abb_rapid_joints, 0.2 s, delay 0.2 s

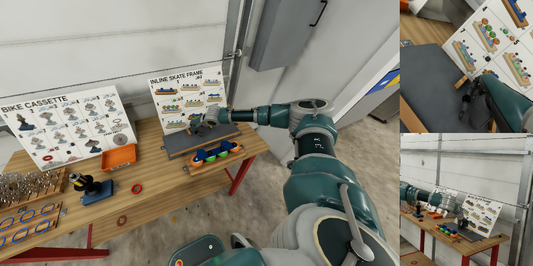R joints 81 55 -105 93 59 -35 37, 607 -216 2, 1 -1 -100, 95 31 1, 7, tips 18 31 105, 18 61 107, 7 44 71, -10 40 63, -21 39 57. Torso joints 705. Base. Head -23 48. Camera 127 -35 575, 62 -26 -74, -39 -92 0
MoveAbsJ [81.5,55.0,-105.2,93.0,59.4,-35.4,37.5], vmax, fine, tool0;
g_MoveTo 6.8;
Set_thumb [17.6,30.7,105.5];
Set_index [18.2,61.4,107.2];
Set_middle [6.6,43.6,71.4];
Set_ring [-9.9,40.2,63.4];
Set_little [-21.3,38.8,57.5];
Set_torso [705.5];
Set_base [0.0,0.0,0.0];
Set_head [-22.7,47.8];

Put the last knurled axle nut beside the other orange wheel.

MoveAbsJ [81.8,55.3,-105.1,93.5,59.6,-35.8,37.3], vmax, fine, tool0;
g_MoveTo 0.0;
Set_thumb [17.7,35.7,104.5];
Set_index [19.2,55.4,105.2];
Set_middle [6.6,43.6,66.8];
Set_ring [-9.8,40.1,58.9];
Set_little [-20.3,39.9,54.5];
Set_base [0.2,0.1,0.0];
Set_head [-22.5,47.8];
